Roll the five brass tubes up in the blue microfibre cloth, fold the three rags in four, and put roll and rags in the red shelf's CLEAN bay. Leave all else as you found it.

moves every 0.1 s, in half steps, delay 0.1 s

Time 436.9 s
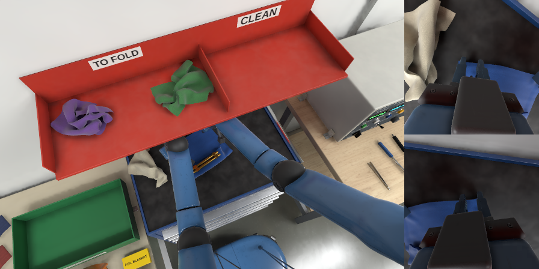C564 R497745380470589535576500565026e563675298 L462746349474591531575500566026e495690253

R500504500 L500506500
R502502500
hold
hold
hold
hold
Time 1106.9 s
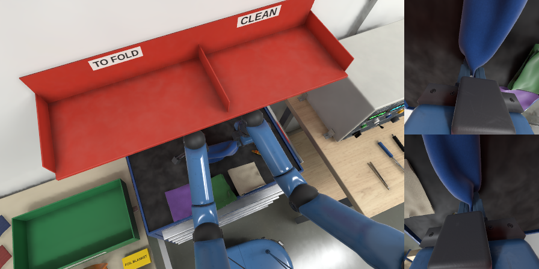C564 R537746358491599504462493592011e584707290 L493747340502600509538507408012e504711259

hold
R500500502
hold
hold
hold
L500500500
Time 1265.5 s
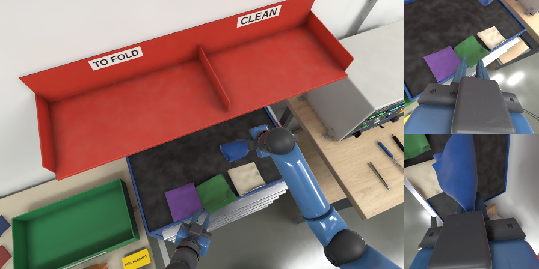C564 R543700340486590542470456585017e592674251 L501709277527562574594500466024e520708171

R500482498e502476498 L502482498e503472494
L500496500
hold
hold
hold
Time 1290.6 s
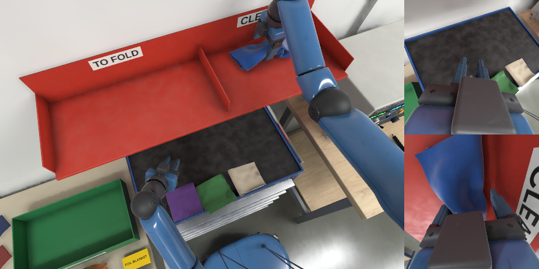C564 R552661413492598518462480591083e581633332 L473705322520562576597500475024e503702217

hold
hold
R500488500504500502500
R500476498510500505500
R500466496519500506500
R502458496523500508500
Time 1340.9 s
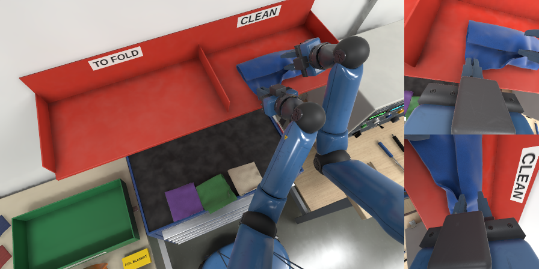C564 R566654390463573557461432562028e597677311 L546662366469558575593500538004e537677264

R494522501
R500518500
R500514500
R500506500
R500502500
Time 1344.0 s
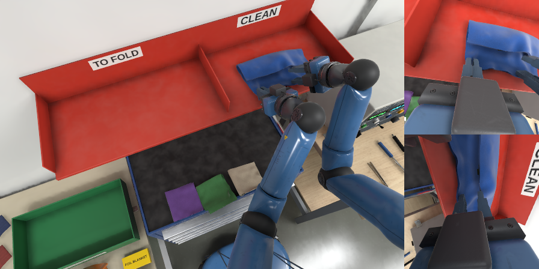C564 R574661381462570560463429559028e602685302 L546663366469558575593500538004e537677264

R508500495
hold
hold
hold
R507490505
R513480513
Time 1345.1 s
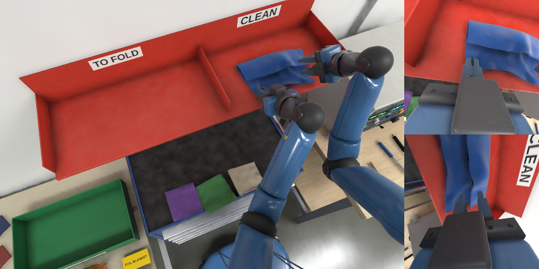C564 R581655387463571561464429561028e606680308 L546663366469558575593500538004e537677264

R532494543500506500500
R528500544500506500500
R526504544
R520510544500504500500
R514514545
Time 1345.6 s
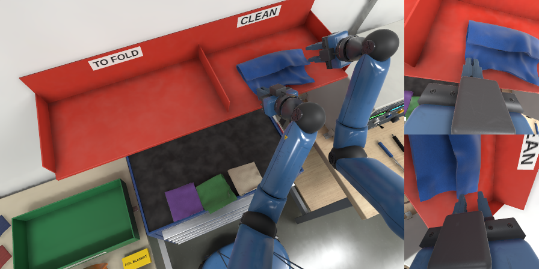C564 R589655400467572561467430564028e609675314 L546662366469558575593500538004e537677264

R511514537
R508510527
R503504514
hold
hold
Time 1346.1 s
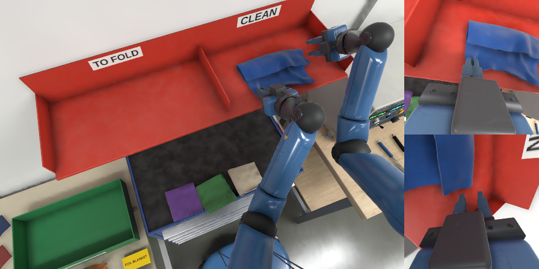C564 R592658409468572561467430564028e611672317 L546663366469558575593500538004e537677264

hold
hold
R498500500
R498502500
R496506500500498498500
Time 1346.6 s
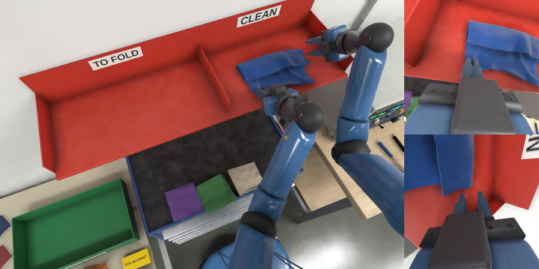C564 R592658409468572562467430564028e610672316 L546663366469558575593500538004e537677264

R494508501
R494508499
R494508499
R494508499
R494506499
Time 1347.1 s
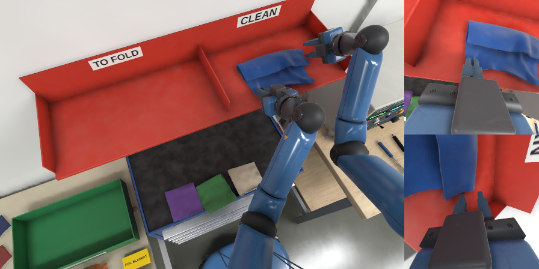C564 R590660409468572561466431564028e610673316 L546663366469558575593500538004e537677264

R492504497
R490502495
R490500495
R490500495
R490500495
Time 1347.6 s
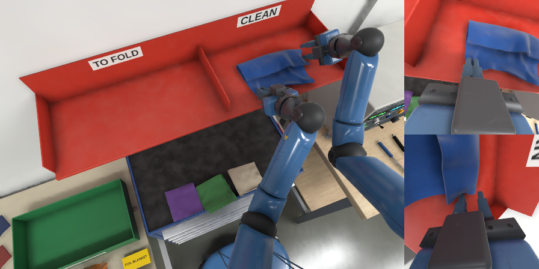C564 R588661408468572561466431564028e608674315 L546663366469558575593500538004e537677264

R490498495
R490498495
R490500495
R491500495
R493498495
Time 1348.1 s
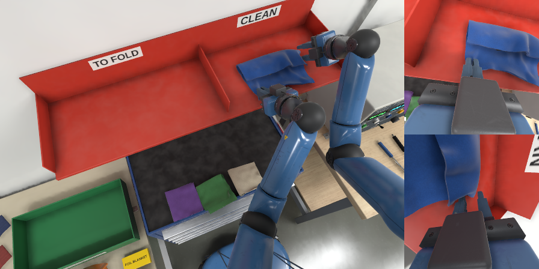C564 R585661407468572561466431564028e607675314 L546663366469558575593500538004e537677264

R496498496
hold
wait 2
R498498498
R494498499
R492500497500502500500
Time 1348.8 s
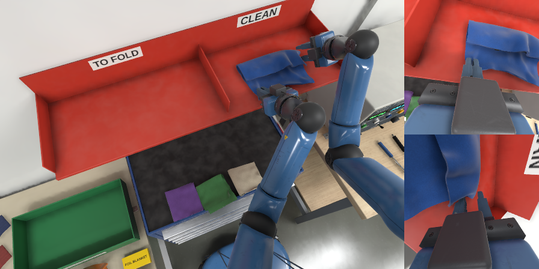C564 R584661406468572561466431564028e606675314 L546663366469558575593500538004e537677264

R491500495
R491500495
R491500495
R492500497
R494500497
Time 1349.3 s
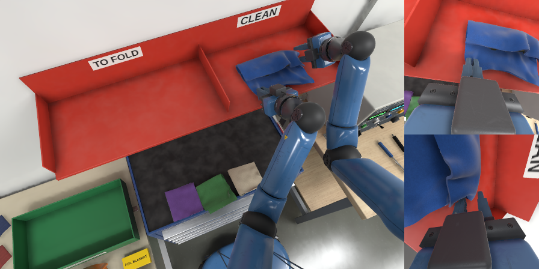C564 R582661405468572562467431564028e605676313 L546663366469558575593500538004e537677264

R496500498
hold
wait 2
R504498502
R510498503
R514500505
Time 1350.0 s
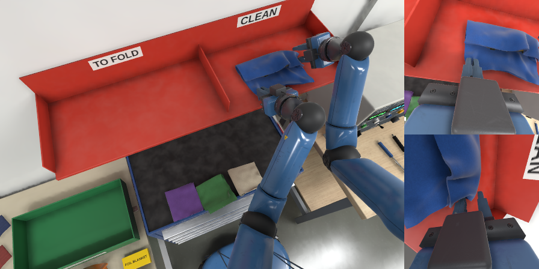C564 R581661405468572562467431564028e605676313 L546663366469558575593500538004e537677264

R519500506
R521498508
R521496508
R519496506
R518494504
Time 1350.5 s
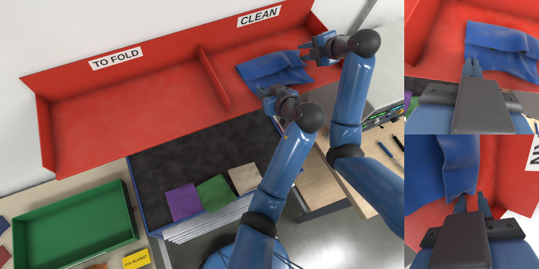C564 R586661407468572562467431564028e607675314 L546663366469558575593500538004e537677264

R518492502
R516488501
R512488499
R510490499
hold
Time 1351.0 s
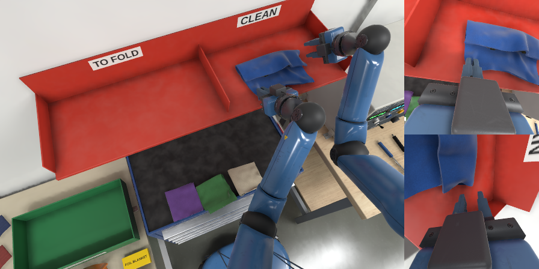C564 R591659408468572562467431564028e610673316 L546663366469558575593500538004e537677264

hold
hold
R493492493500500502500
R484484483498502504500
R478478474496502504500
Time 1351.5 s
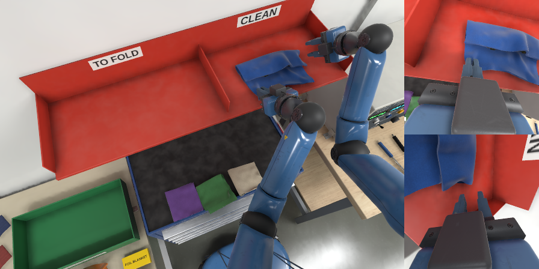C564 R591658408468572562467430564028e610673316 L546663366469558575593500538004e537677264

R471474468497502506500
R465482465497502506500
R463492465497502506500
R463498465497502506500
R461504463496500504500
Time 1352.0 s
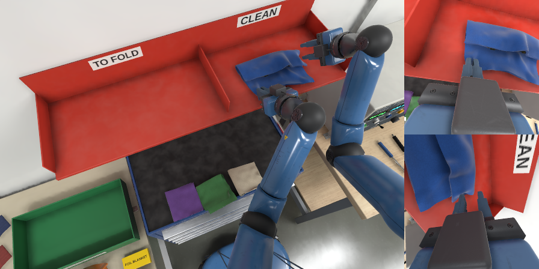C564 R583653399465572560473431567028e606674315 L546663366469558575593500538004e537677264

R461506465496500504500
R461506467497502506500
R461512473
R464516479
R466518483
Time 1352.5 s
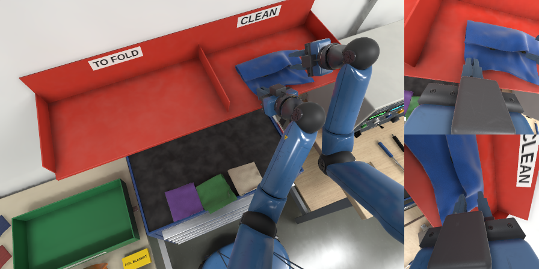C564 R572655390463572559477431569028e601678310 L546662366469558575593500538004e537677264

R469520489
R474518496
R482516504
R489512507
R495506507
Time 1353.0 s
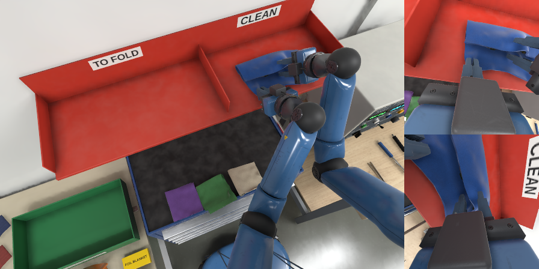C564 R564660388463572559477432569028e597681306 L546662366469558575593499538004e537677264

R498502502
hold
hold
hold
R500500502
R498500504
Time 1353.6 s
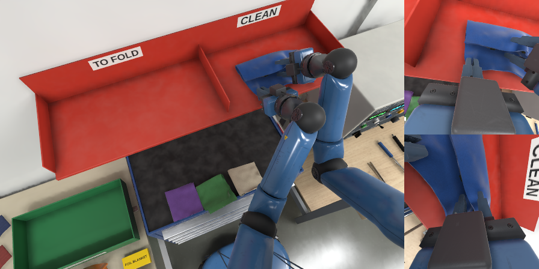C564 R564661389463572559477431569028e597681306 L546662366469558575593500538004e537677264

R497498506
R497498508
R497500508
R497500508
R495500509
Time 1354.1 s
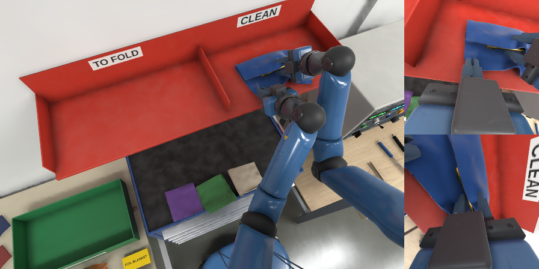C564 R563661391463572559477431569028e596680307 L546663366469558575593500538004e537677264

R495500509
R497500510
R497500510
R497500508
R497500506
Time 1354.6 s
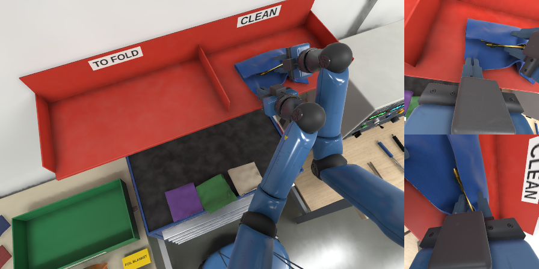C564 R562661394463572559477432569028e596679308 L546662366469558575593500538004e537677264

R497500506
hold
hold
hold
R502492496
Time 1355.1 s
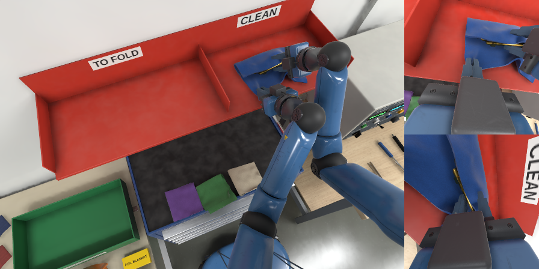C564 R561661395463572559477431569028e596679309 L546662366469558575593500538004e537677264

R503484494
R503480494
R503482494
R504488496
hold
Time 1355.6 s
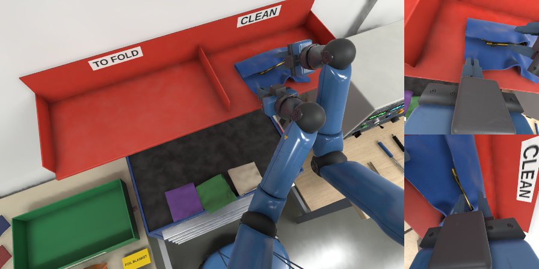C564 R562657393463572559477431569028e595677310 L546663366469558575593500538004e537677264

hold
hold
R501490494498498502500
R505482488499496506500
R509478485499494506500
R509480485497494506500
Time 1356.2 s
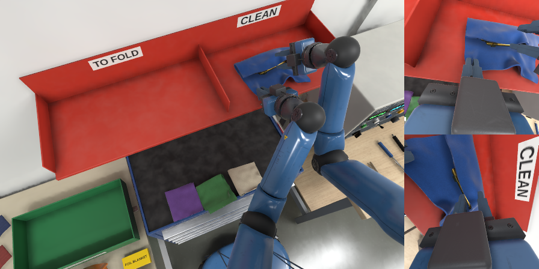C564 R563655392460571558477431569028e596677311 L546663366469558575593499538004e537677264

R503488492498496504500
hold
hold
hold
hold
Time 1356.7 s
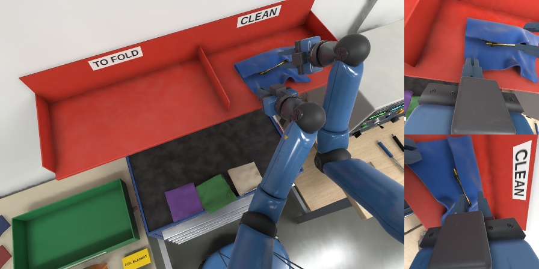C564 R564652390457571556477431569028e598676312 L546663366469558575593500538004e537677264

R498498500496494504540
R496496504491488509540
R495494509487484511540
R491492509485480513540
R491492509485478515540
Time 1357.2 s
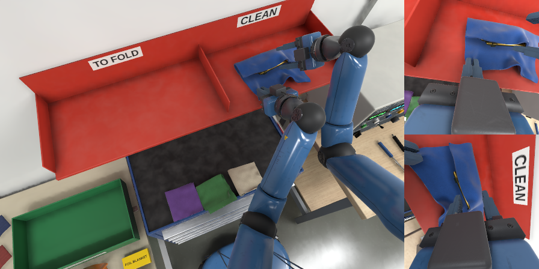C564 R562652392447571545475435572055e600673315 L546662366469558575593499538004e537677264

R491490509485480517532
R491490509483480518500
R493492509481480516500
R493494511477486510500
R493496513472490504500
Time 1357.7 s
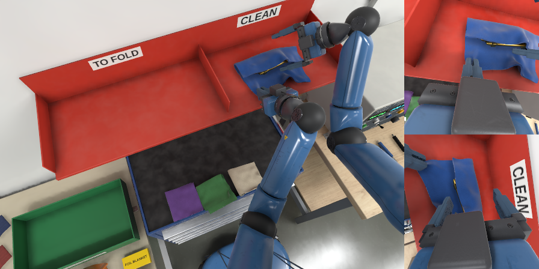C564 R560650394430568522469444577094e605665322 L546662366469558575593500538004e537677264

R493498515470492503500
R493500515470492503500
R495500512472494504500
R495500512472494502500
R495504510472496497500
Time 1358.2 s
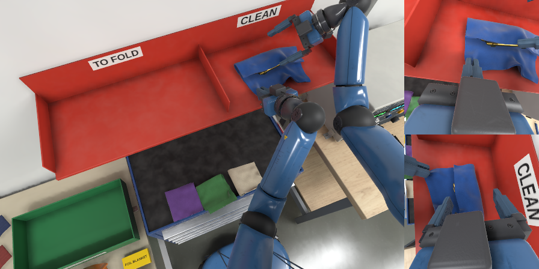C564 R558650398426568496465466587094e605651330 L546663366469558575593499538004e537677264

R495508509471498491500
R495514507473500486500
R495516507475500486500
R496514504479502488500
R498508502485502489500
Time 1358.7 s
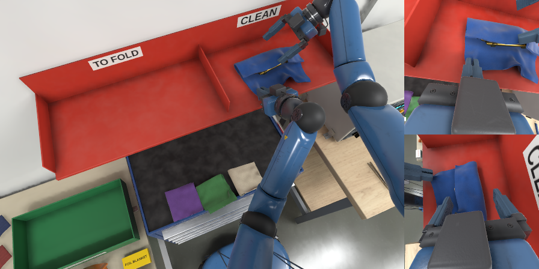C564 R557653401433571477461494592094e603632337 L546663366469558575593500538004e537677264

R498504500
R500500500498500498500
hold
hold
R500502498
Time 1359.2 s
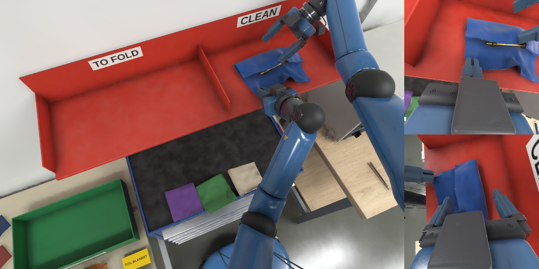C564 R557654401436572473462500592094e602623338 L546662366469558575593500538004e537677264

R498504498
R498508498
R498508496
R496510496502500500500
R496510496
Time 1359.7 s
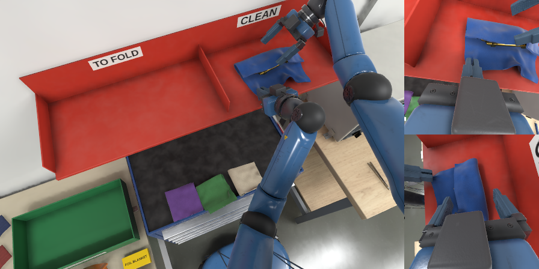C564 R556656401436572473462500592094e601626338 L546663366469558575593500538004e537677264

R498510498
R498508498
R496510496
R496510496
R498510498
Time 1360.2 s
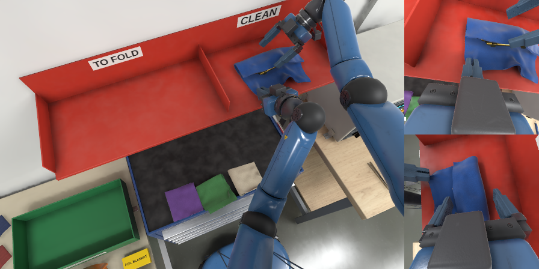C564 R555659400436572474462500592094e601629337 L546663366469558575593500538004e537677264

R500510498
R500510498
R498510498
R498510498
R498510498
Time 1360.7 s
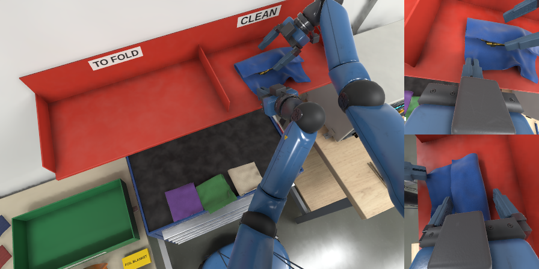C564 R555662400436572474462500592094e601631337 L546663366469558575593500538004e537677264

R500508498
R500504498
hold
hold
R500498500500500500476
hold
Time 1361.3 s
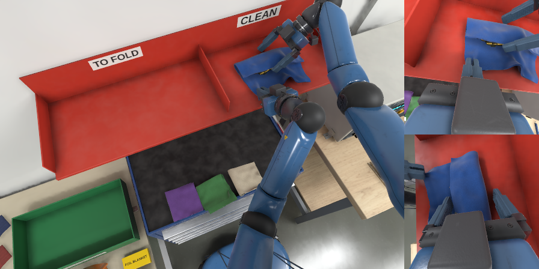C564 R555663400436572474462500592094e601633336 L546663366469558575593500538004e537677264

hold
R500500498
hold
hold
hold
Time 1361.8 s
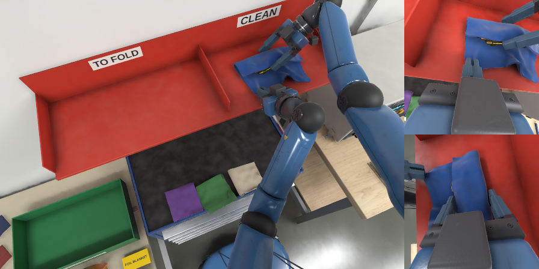C564 R555663399436572473462500592070e601633336 L546663366469558575593500538004e537677264

hold
hold
hold
hold
hold
hold
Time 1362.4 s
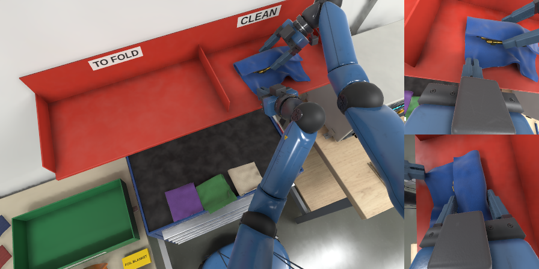C564 R555663399436572473462500592070e601633336 L546662366469558575593500538004e537677264

hold
R500496500
R500494500
hold
hold
hold
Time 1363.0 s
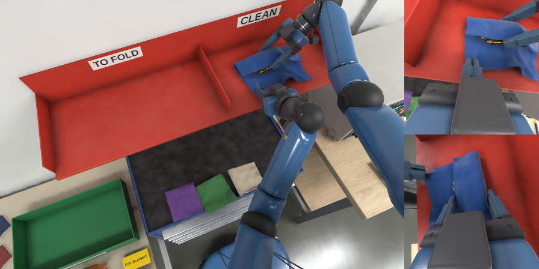C564 R555663400436572474462500592070e601632336 L546663366469558575593500538004e537677264

R498498502500500500490
hold
R498500502
R498500502
R498498502
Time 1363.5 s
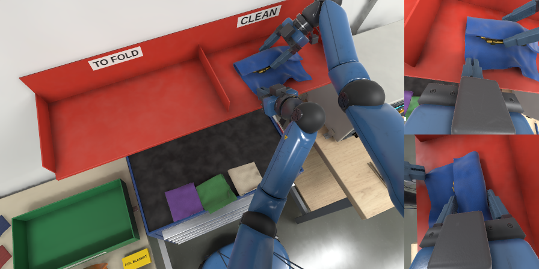C564 R554663400436572473462500592070e600631337 L546663366469558575593500538004e537677264

R498498502
hold
R498500500500502500500
hold
hold
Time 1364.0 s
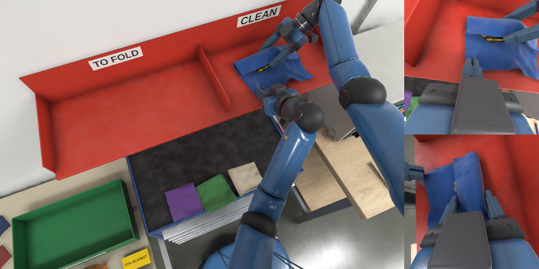C564 R554662401436572474462500593060e600630337 L546663366469558575593500538004e537677264

hold
hold
R500498500500500500526
R498496498
R496496496502498500500
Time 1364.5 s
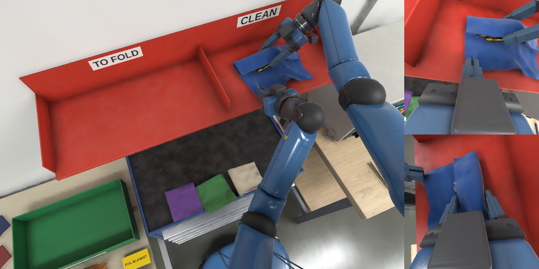C564 R554662401436572474462500593060e600630337 L546663366469558575593500538004e537677264

R493498495504498500500
R489496493506500499500
R485496493508500501500
R485496493510500501500
R485498491508500501500
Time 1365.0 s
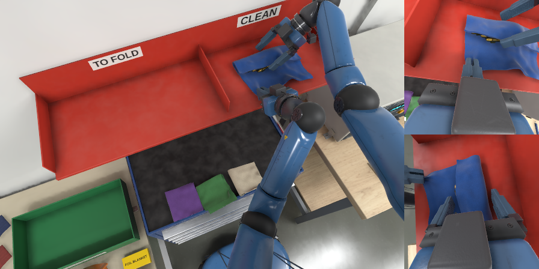C564 R551661399436573477462496592086e599635335 L546663366469558575593500538004e537677264

R485498489508500503500
R485496491510500503500
R489498493508500501500
R491498493
R494498497502500500500
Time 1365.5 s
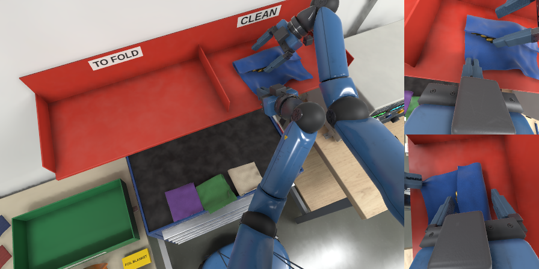C564 R548661397435574484462487592086e597644332 L546663366469558575593500538004e537677264

hold
hold
hold
hold
R500498502
R498500504
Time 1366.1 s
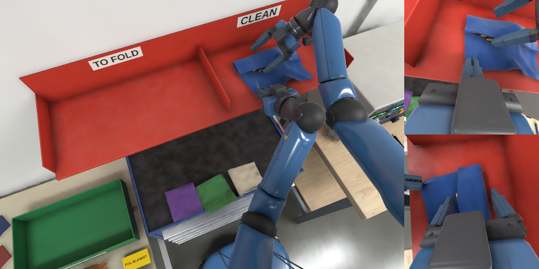C564 R547661397435574484462486591086e597645332 L546663366469558575593500538004e537677264

R497500506
R497498508
R497498508500500502500
R497500508
R497500508
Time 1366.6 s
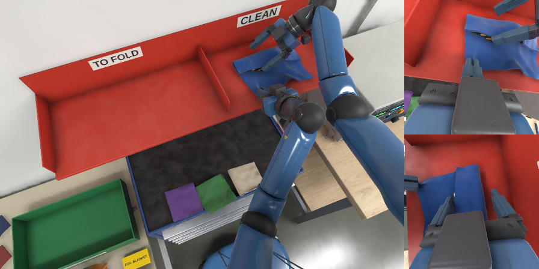C564 R546661399434573484462486591086e597642333 L546663366469558575593500538004e537677264

R497498508
R497500506
hold
hold
hold
R502494498
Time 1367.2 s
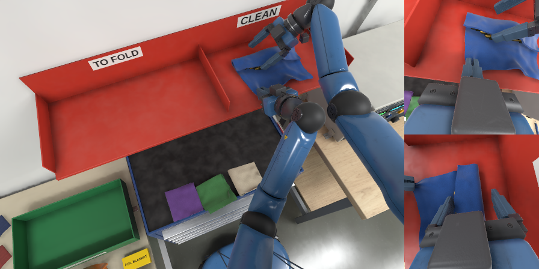C564 R545661401434573484462486591086e596639334 L546663366469558575593500538004e537677264

R506488497
R510482495
R511476493500502502500
R520474494507506507500
R526472496513506513500
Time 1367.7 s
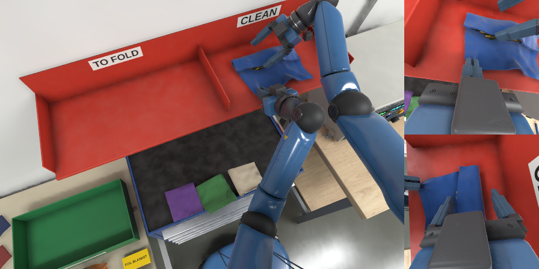C564 R547657400434573485463485592086e597640334 L546663366469558575593499538004e537677264

R532470495516508517500
R532470495516508517500
R528476496513506513500
R520482498509504511500
R508490499
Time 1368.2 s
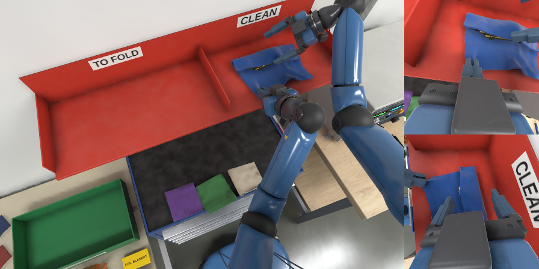C564 R555650399424565499472468591086e604651330 L546662366469558575593500538004e537677264

hold
R498500498500500500500
hold
hold
R506498497496506502460
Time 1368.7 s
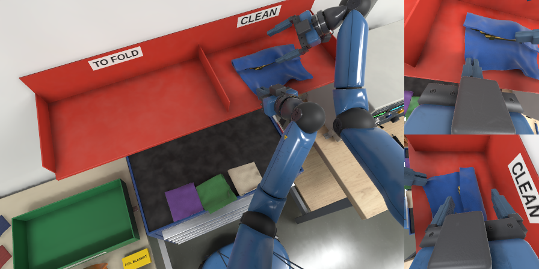C564 R556649399422563501474466590086e606653330 L546663366469558575593499538004e537677264

R512498495492512505460
R515498493490520505460
R519496492489524507460
R521496492487524507473
R521496492487526507500
